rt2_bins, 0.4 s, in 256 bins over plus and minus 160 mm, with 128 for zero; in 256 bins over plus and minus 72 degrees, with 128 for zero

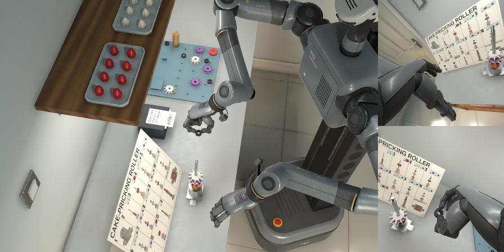R 545 -20 1052, 6 23 -97, 85 -53 -7, 7, tips 17 29 107, 25 61 109, 6 44 68, -13 41 60. L 530 301 1049, 1 0 -100, -100 0 -1, 96, tips 17 13 122, 29 -106 123, 6 -107 125, -18 -107 121. Base. Camera 841 835 2437, -16 -53 -83, -96 28 1

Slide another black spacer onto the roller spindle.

0 140 182 150 128 128 128 255 128 129 128 128 126 128 128 128 125 128 129 127 128 128 128 128 128 128 0 128 128 128 128 128 128 128 128 128 128 128 128 128 128 128
